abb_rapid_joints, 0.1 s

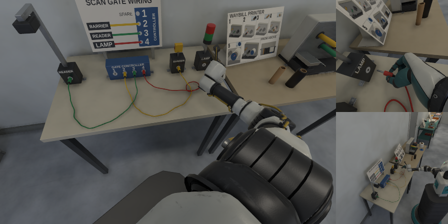R joints -1 56 83 10 -65 146, 428 -693 53, 68 -20 -70, -47 -86 -21, 4, tips 17 33 124, 16 59 126, 7 45 63, -10 43 56, -22 42 51. Torso joints 322. Base. Head -40 52. Camera 73 -54 612, 43 -39 -81, -64 -77 3
MoveAbsJ [-1.4,55.5,82.8,10.2,-64.5,146.5], vmax, fine, tool0;
g_MoveTo 4.1;
Set_thumb [16.8,32.7,124.4];
Set_index [15.7,58.6,125.6];
Set_middle [6.9,45.0,62.7];
Set_ring [-10.0,43.2,55.8];
Set_little [-22.3,42.2,50.8];
Set_torso [321.6];
Set_base [0.0,0.0,0.0];
Set_head [-39.9,51.7];

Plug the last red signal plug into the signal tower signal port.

MoveAbsJ [-1.3,55.5,82.9,10.1,-64.5,146.5], vmax, fine, tool0;
g_MoveTo 0.0;
Set_thumb [16.0,40.3,122.2];
Set_index [16.8,51.0,123.3];
Set_middle [6.9,45.0,63.5];
Set_ring [-10.1,43.3,55.5];
Set_little [-22.0,42.2,50.9];
Set_base [0.0,-0.1,0.0];
Set_head [-39.8,51.7];
